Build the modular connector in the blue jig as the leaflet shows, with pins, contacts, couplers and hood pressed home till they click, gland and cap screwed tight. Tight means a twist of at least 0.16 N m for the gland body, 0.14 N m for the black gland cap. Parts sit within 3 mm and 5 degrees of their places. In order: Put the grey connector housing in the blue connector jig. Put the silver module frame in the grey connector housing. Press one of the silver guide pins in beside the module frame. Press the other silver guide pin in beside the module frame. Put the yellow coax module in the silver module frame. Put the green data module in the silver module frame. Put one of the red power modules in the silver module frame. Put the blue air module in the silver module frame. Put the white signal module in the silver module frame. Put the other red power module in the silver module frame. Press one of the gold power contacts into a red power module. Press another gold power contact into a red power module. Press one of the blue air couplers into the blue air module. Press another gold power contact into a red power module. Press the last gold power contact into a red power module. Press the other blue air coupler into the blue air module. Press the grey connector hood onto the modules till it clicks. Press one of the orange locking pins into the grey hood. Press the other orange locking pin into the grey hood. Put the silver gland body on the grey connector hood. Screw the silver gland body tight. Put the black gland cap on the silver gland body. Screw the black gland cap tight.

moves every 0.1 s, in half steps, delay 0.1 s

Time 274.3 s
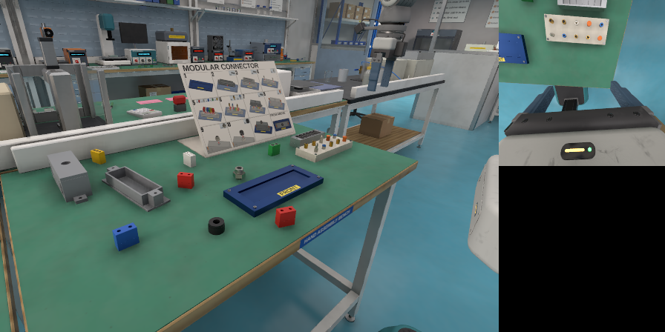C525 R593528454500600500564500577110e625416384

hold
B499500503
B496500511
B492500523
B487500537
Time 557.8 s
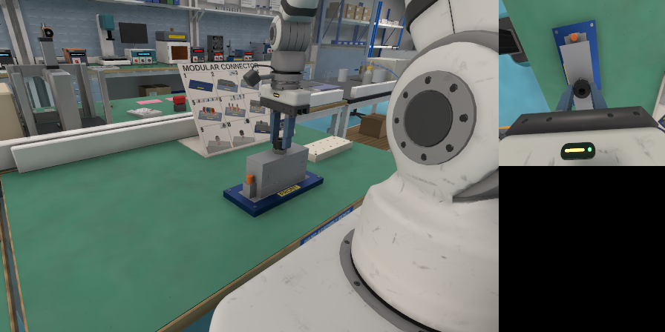C525 R519555403500600501440499580030e533422348

hold
R502500500498544500500
R502500500498588500500
R502500500500608500500
R502500500500608500500
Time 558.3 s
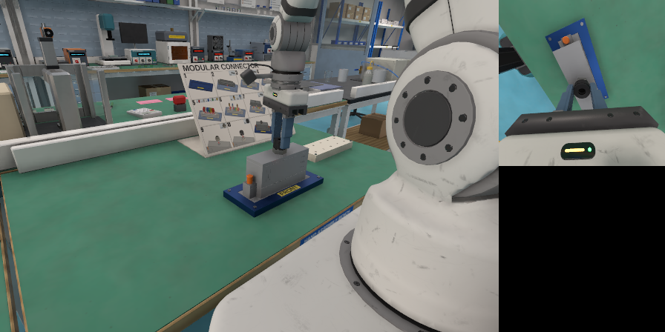C525 R519555403500600501476499597030e533422348

R502500500500608500500
R500500500498608500500
R500500500498608502500
R502500500500608502500
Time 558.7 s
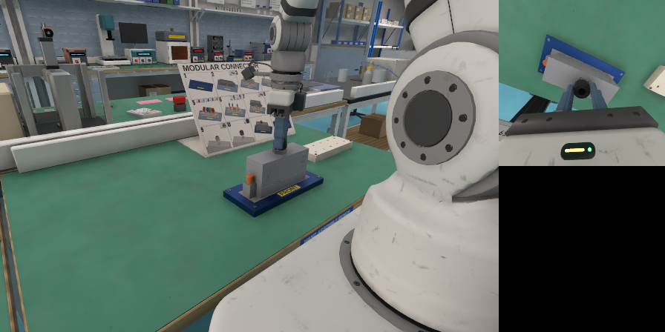C525 R519555403500600501550500586030e533422348

R502500500500610500500
R500500500498610500500
R500500498498608502500
R500500498500608502500
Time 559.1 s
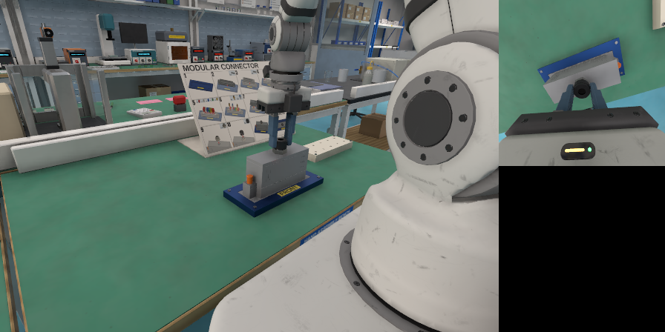C525 R519555403500600501597500526030e533422348

R500500500500608502500
R500500500498608502500
R500500500500608502500
R500500498500610502500
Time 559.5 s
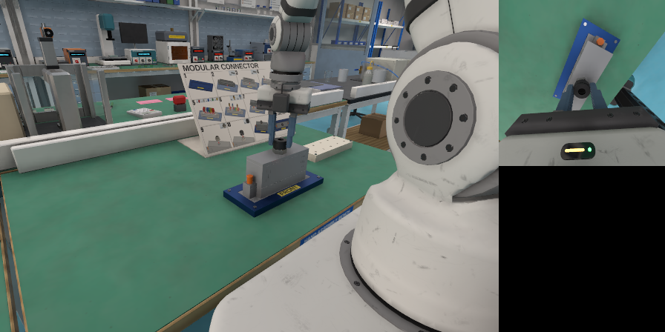C525 R519555403500600500587500451030e533423348

R500500500500610502500
R500500500500608502500
R500500500500608502500
R500500500500608502500
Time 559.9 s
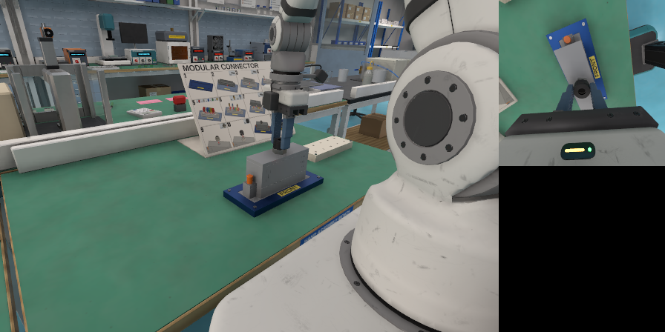C525 R519555403500600500518500402030e533423348

R500500500500608500500
R500500500500602500500
R500500500500576500500
R500500500500548500500
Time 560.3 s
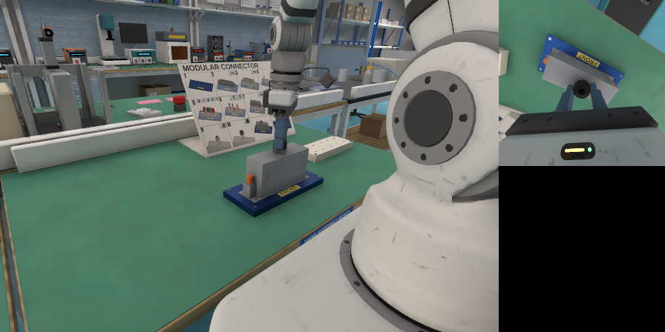C525 R519555403500600500456500410030e533423348

R500500500500534500500
R500500500500530500500
R500500500500530500500
R500500500500528500500
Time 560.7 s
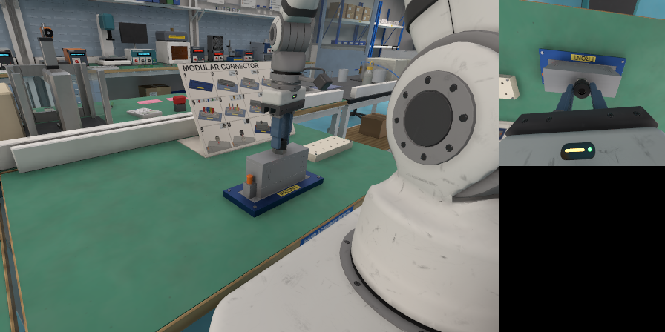C525 R519555403500600500433500425030e533423348

R500500500500518500500
hold
hold
R500500500500502500510
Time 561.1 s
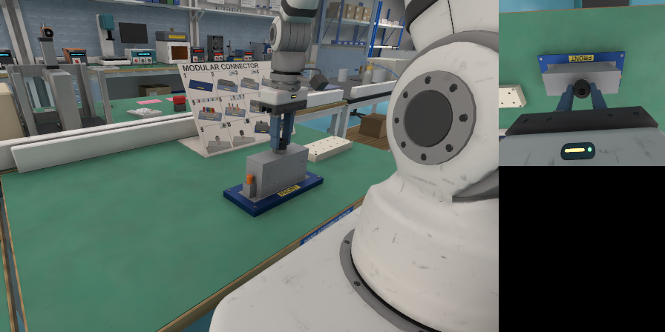C525 R519555403500600500428500430030e533423348

R500500500500502500509
hold
hold
R502498500
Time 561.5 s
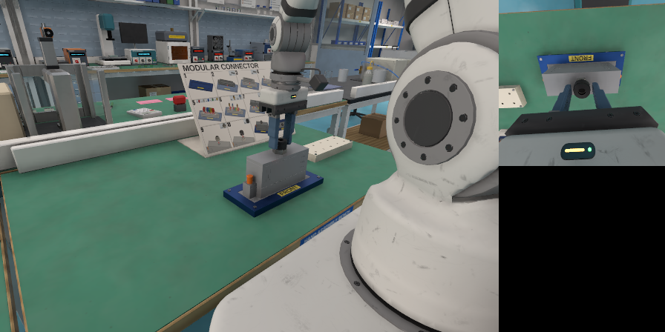C525 R519555403500600500428500431039e533423348

R502490500
R500480500
R500466500
R500454498
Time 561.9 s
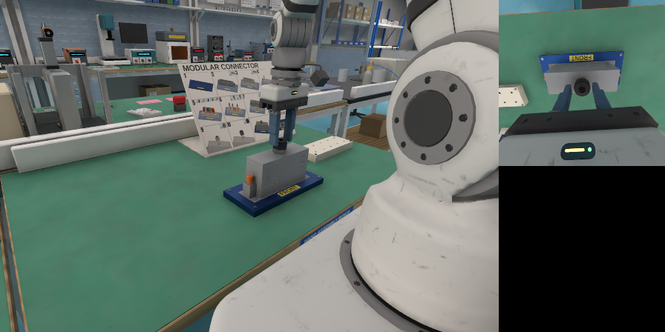C525 R519552403500600500428500431039e534421345

R500434500
R500418500
R500408500
R500406500
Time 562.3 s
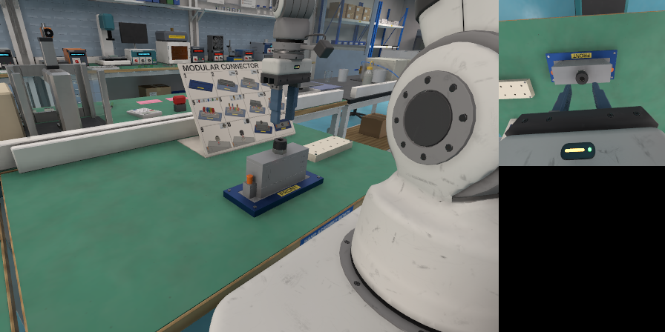C525 R519536402500600501428500431039e537416334

R500412500
R500424500
R500446500
R500466502
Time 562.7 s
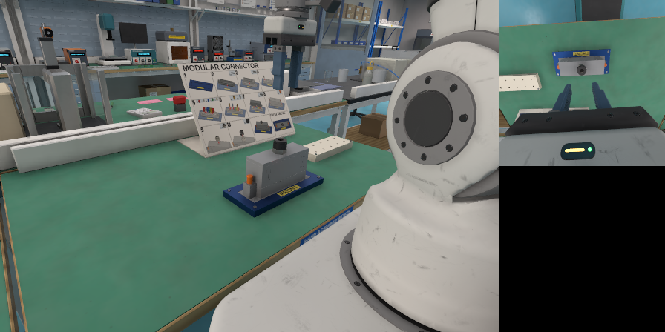C525 R519520402500600501428500431039e539413325

R500486500
R500496500
hold
hold
